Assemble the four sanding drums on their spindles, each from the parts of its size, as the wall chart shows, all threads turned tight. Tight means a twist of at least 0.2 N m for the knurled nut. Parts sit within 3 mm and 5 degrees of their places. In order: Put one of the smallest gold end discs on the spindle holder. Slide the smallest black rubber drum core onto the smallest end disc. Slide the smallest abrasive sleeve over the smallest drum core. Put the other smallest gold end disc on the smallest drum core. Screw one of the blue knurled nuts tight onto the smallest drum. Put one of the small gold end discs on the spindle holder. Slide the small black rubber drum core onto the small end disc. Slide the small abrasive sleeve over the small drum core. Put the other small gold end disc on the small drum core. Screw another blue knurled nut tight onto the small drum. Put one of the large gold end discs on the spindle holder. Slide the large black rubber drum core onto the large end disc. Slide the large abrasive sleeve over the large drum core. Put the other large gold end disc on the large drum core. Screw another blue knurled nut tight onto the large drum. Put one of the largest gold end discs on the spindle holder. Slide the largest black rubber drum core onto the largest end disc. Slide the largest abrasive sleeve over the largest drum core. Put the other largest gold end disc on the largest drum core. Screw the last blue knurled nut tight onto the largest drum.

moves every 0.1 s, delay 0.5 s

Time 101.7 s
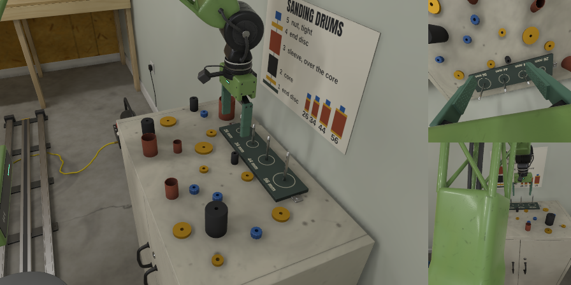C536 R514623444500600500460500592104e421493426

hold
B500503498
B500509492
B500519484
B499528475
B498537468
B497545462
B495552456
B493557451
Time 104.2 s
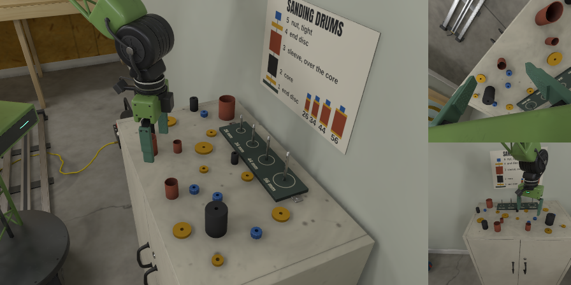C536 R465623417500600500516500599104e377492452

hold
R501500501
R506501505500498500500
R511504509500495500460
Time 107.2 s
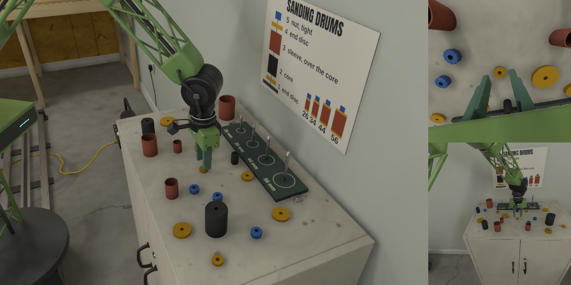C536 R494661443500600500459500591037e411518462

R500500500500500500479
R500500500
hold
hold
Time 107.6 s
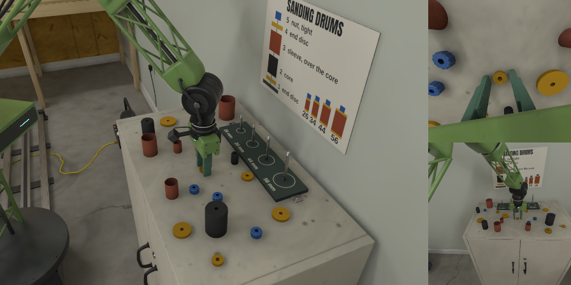C536 R494665443500600500459500591037e413520461

hold
hold
hold
hold
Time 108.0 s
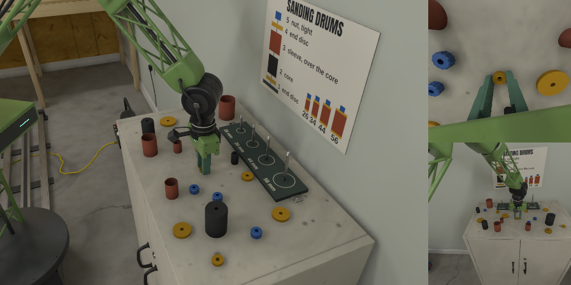C536 R493665443500600500459500591025e413520461

R500490500
R501479501
R504467506
R509462513
R514463523
R519469530
R523480536
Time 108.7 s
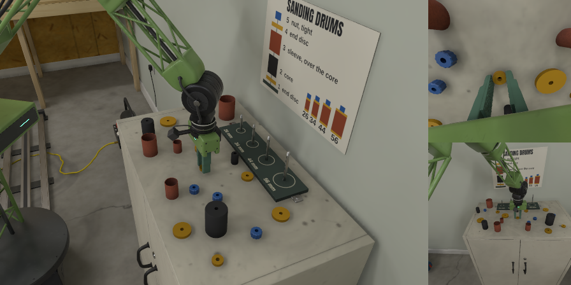C536 R494660443500600500459500591025e411518462

R525486539
R526492541
R526497542501500500500
R527500542
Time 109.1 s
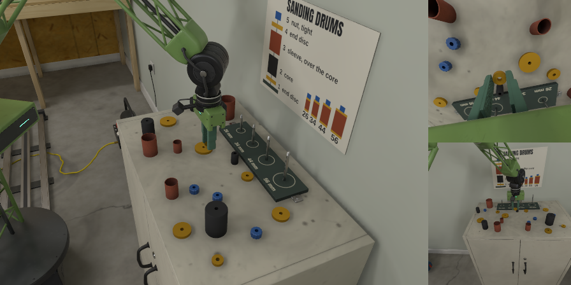C536 R499645452500600500459501591025e407513469

R526501541
R523503537
R520505532
R513509521
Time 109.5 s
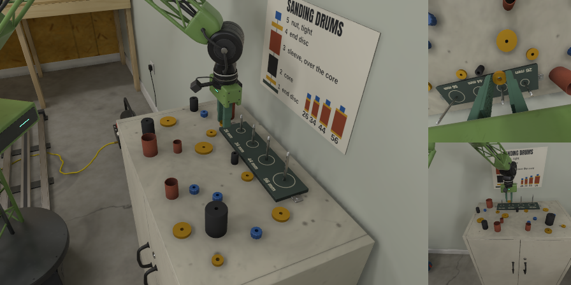C536 R510640471500600500459500591025e412516479

R507512510
R503508503
R500503501
hold
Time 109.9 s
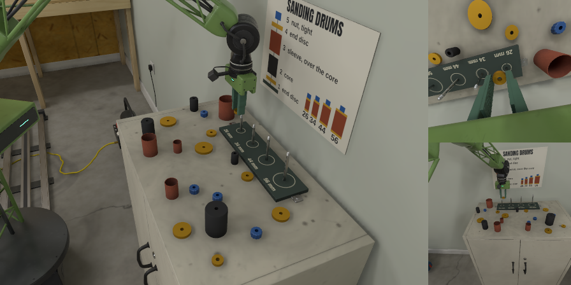C536 R520642487500600500459500591025e419523488

R500501500
hold
hold
hold
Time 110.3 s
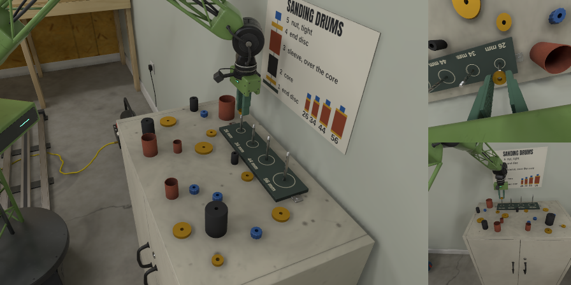C536 R522645490500600500459500591025e421525490

R500501500
R499503500
R499504500
R500505500
R500506500
R500506500
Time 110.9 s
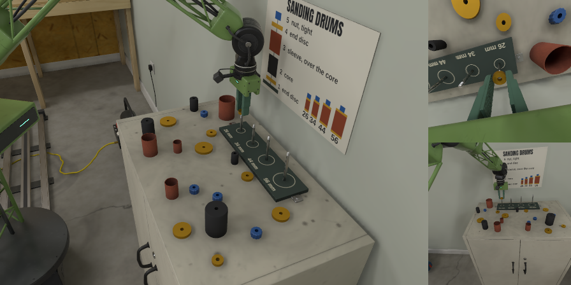C536 R522645490500600500459500591025e421526490

R500504500
hold
hold
hold
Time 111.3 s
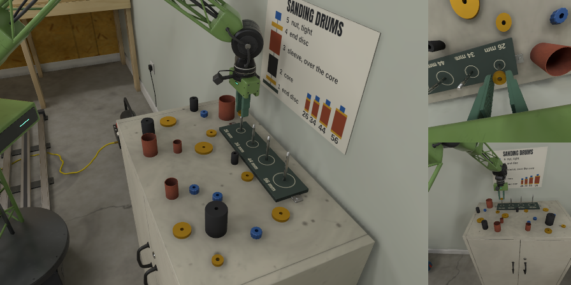C536 R522647490500600500459500591025e422526490

R500507500
R500515500
R500522500
R500524500
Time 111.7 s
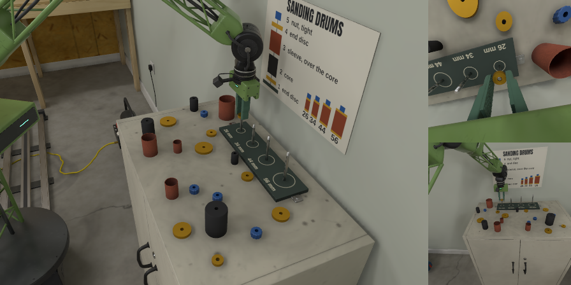C536 R522649490500600500459500591025e422527490

R500521500
R500516500
R500509500
R500504500500500500510
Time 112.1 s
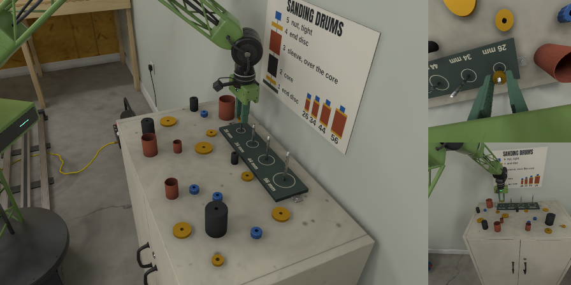C536 R522655490500600500459500591025e424529490

hold
hold
hold
hold
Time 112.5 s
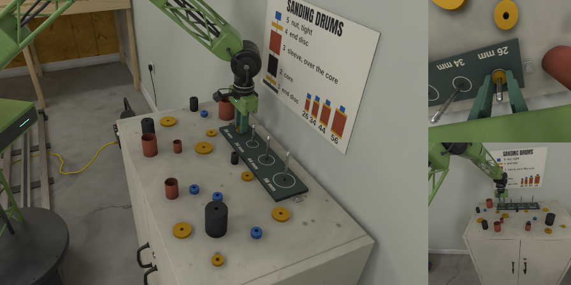C536 R522662490500600500459500591025e427533490

hold
R500489500
R500475500
R500460499
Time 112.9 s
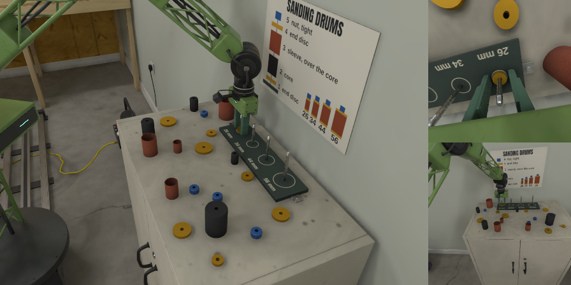C536 R522662490500600500459500591035e427533490

R500453498
R499450496
R498453493
R498467486
R497484479
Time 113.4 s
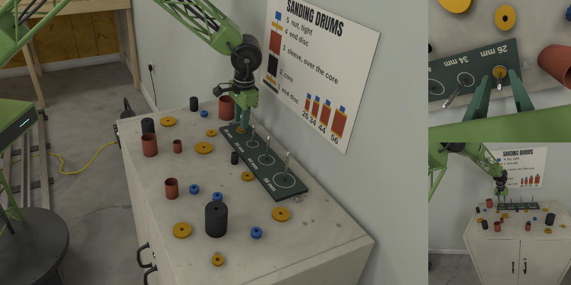C536 R522652490500600500459500591035e423528490

R495503469
R493516461
R492523454
R492524453
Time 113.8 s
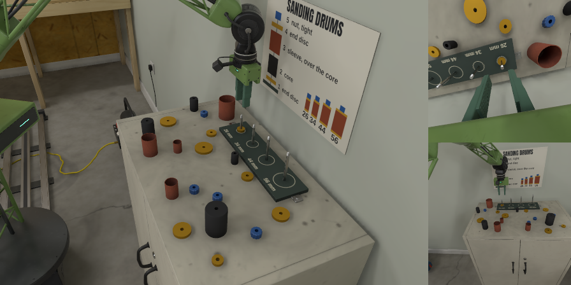C536 R521632487500600500459500591035e416520488

R492524456
R494524462
R496522475
R497519487
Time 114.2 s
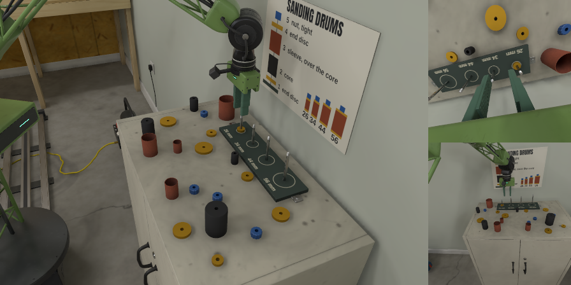C536 R519638470500600500459500591035e417521478

R499512496
hold
hold
R500500500
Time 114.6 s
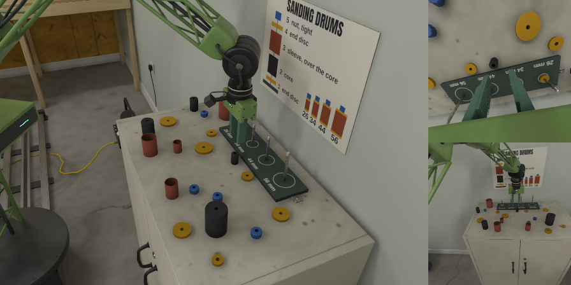C536 R516648453500600501459499591035e419525469

hold
hold
hold
R499507499
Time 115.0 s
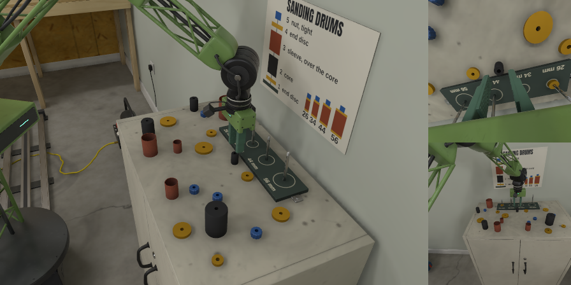C536 R516651452500600500459500591035e420526468

R499514498
R499519499
R499521500
R500518500
R500514500
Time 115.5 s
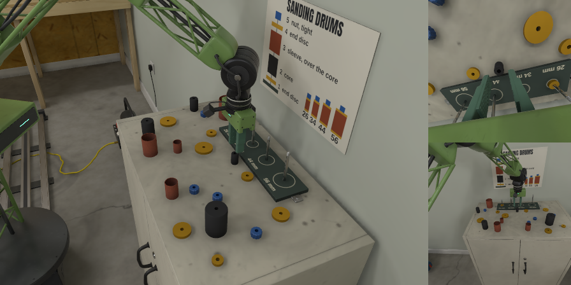C536 R516651452500600500459500591035e420526468

R500508500
R500504500
hold
hold
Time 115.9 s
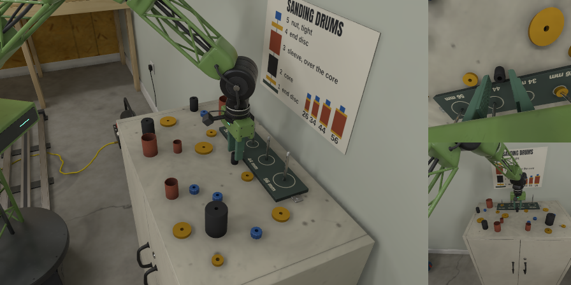C536 R516660452500600500459500591035e423530467

R500500500500500500478
hold
hold
hold
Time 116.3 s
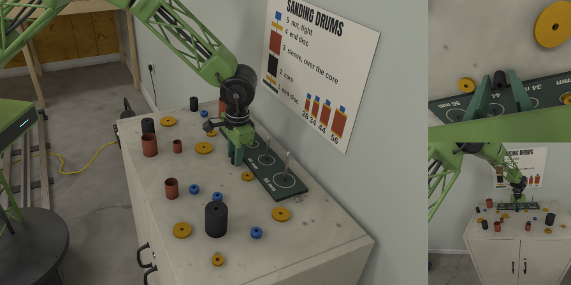C536 R516663452500600500459500591035e424531467

hold
hold
R500489501
R501478503
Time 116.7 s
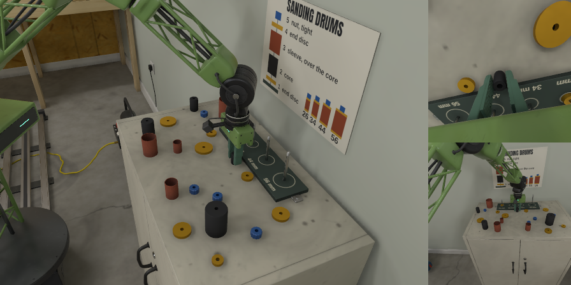C536 R516663452500600500459500591021e424531467

R502467513
R505464524
R506467535
R508476542
R509483547
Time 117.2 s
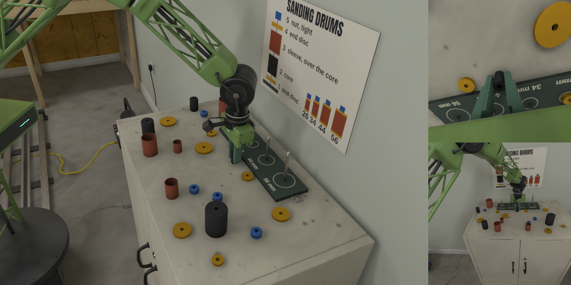C536 R516660452500600500459500591020e422529468

R508486548
R508491545
R507497539
R505505525
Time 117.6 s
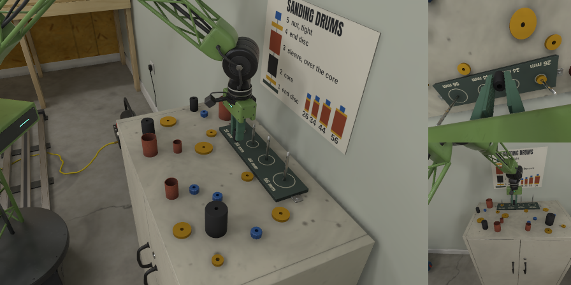C536 R518646464500600500459500591020e419523477

R503510513
R501508505
R500503502
hold
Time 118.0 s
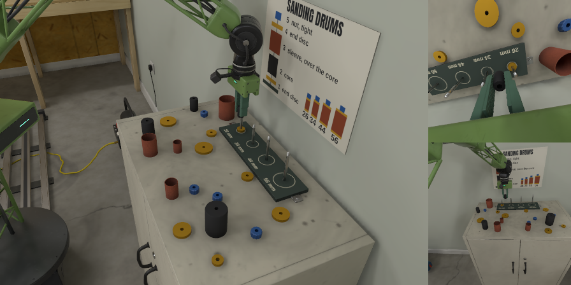C536 R521640485500600500459500591020e419523488

hold
hold
R500500500
hold
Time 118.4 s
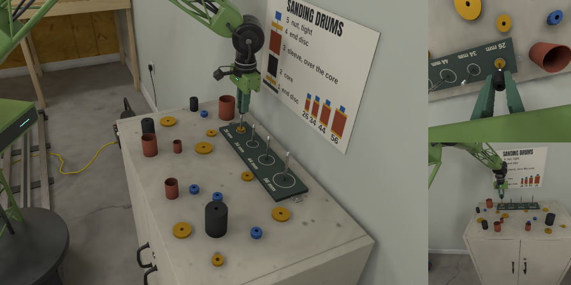C536 R522643490500600500459500591020e420525490

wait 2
R500501500
R499503500
R499504500
R500505500
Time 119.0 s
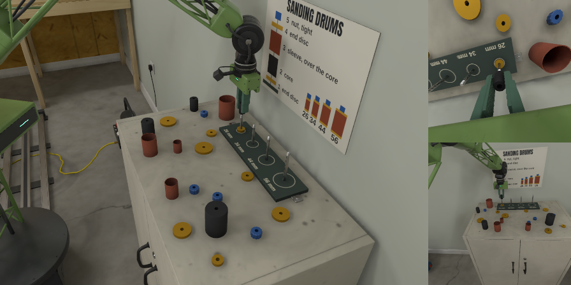C536 R522644490500600500459500591020e420525490

R500506500
R500506500
R500504500
R500502500500500500504
hold
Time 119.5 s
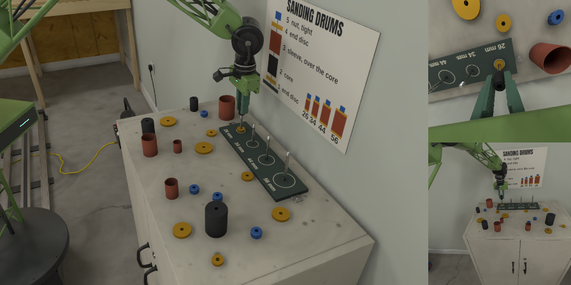C536 R522645490500600500459500591020e421525490

hold
hold
hold
R500506500
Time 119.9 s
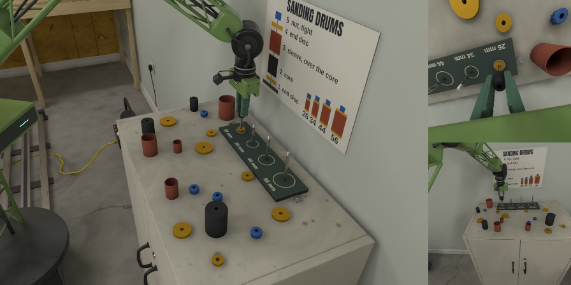C536 R522647490500600500459500591021e421526490

R500513500
R501519500
R500521500
R500517500
R500512500
R500508500
R500504500500500500510
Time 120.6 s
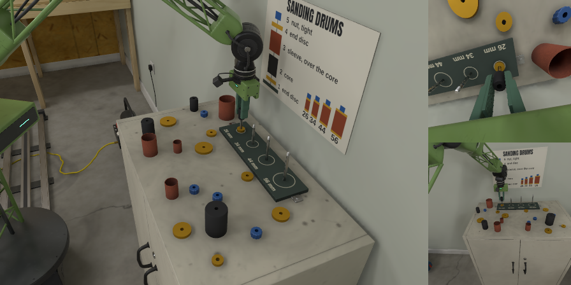C536 R522651490500600500459500591021e423528490

R500501500
hold
hold
hold
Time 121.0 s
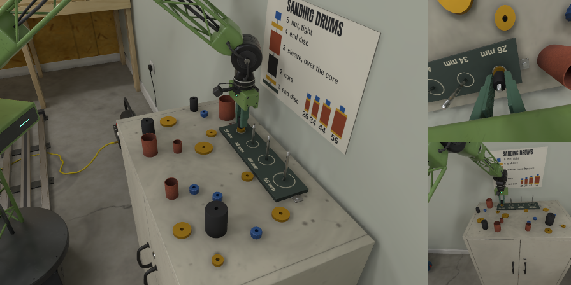C536 R522658490500600500459500591021e425531490

hold
R500489500
R498477499
R491472496
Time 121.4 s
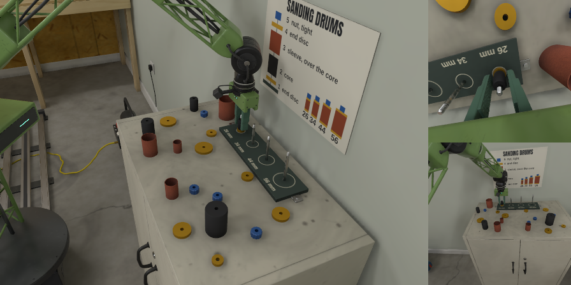C536 R522658490500600500459500591031e426531490

R482474491500500500509
R469480484
R457487479
R452494476
R451497476
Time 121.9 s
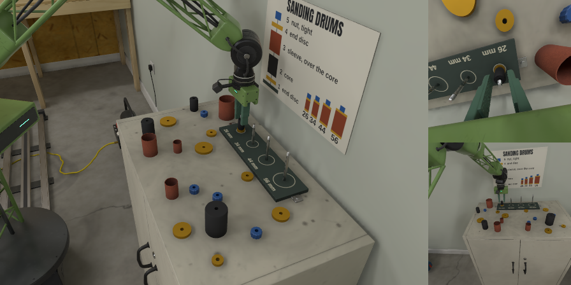C536 R520650489500600500459500591031e422526489

R450499476
R451500477
R454502478
R459505480
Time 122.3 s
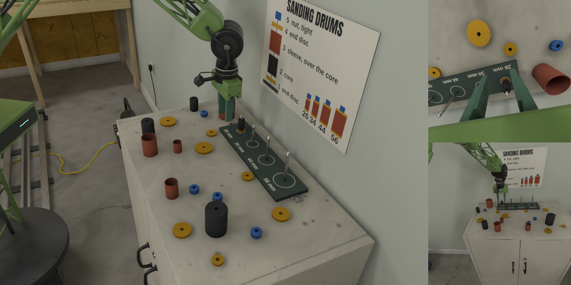C536 R503644480501600500459500591040e409513484

R470509485
R483511491
R493509496
hold
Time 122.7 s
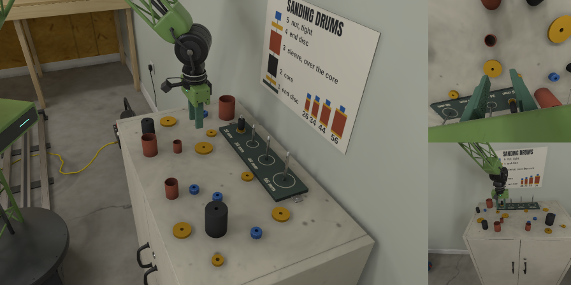C536 R482645470501600500459500591040e397503478

hold
R500500500
hold
hold
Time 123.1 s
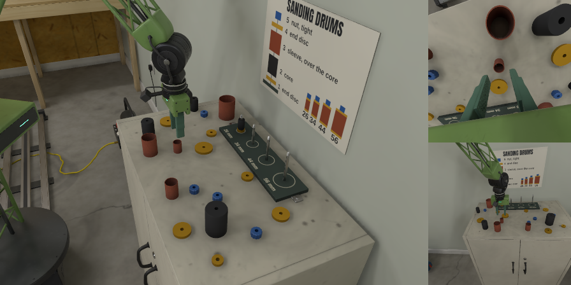C536 R473649465500600500459500591040e394501475

hold
R500508500
R499517500
R500524500
R500526500
R500523500
R500517500
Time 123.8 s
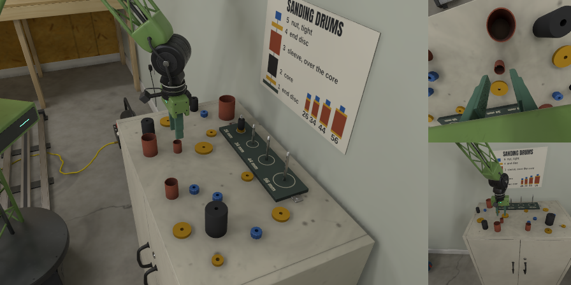C536 R473650465500600500459500591040e395502475

R499509500
R500504500
R500500500
R500500500499500500481
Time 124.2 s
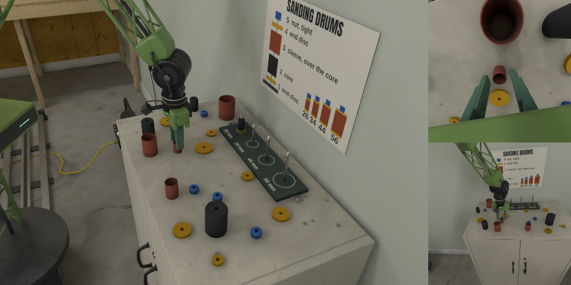C536 R473661465500600500459500591040e401507474

hold
R500500500500500500500
hold
hold
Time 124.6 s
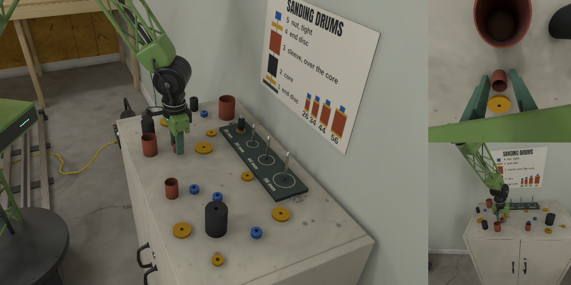C536 R473663465500600500459500591040e403508474

hold
R501489500
R502476501
R508463505
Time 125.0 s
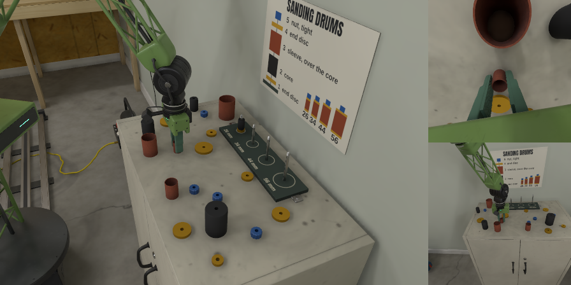C536 R473663465500600500459500591025e403508474

R517458509
R528461514
R537469518
R544480521
R547487522
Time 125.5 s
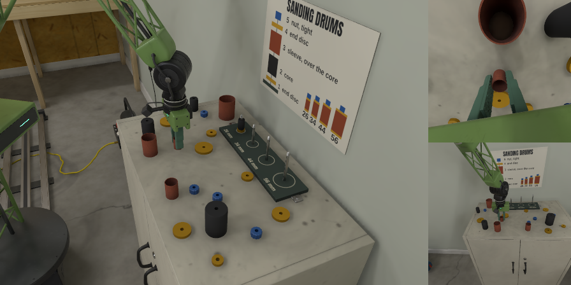C536 R473656465500600500459500591025e398504476

R549493524
R549497524
R548501524
R545505522
